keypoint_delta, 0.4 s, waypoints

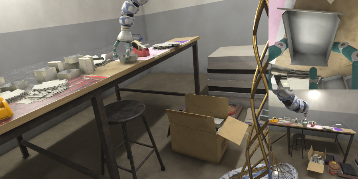R -95 187 1220, -26 97 2, -56 -13 -82, 79, tips 0 -58 146, 38 24 147, -35 20 147. Camera 1009, -5 32 95, 99 15 0

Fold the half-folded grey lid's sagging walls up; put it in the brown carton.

R507453496491498487507502511t500503501i497496500m500500500
